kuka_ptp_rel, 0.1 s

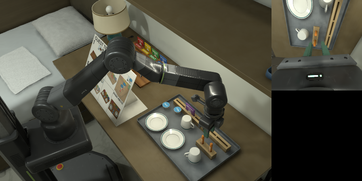R joints 27 60 46 0 75 40, 639 -363 142, 0 1 -100, 91 40 0, 30. Torso joints 451. Base. Camera 187 -904 1126, 20 66 -72, 92 -38 -10

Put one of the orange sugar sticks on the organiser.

PTP_REL {A1 0.56, A2 0.61, A3 -0.75, A4 0.09, A5 -0.04, A6 -0.81}
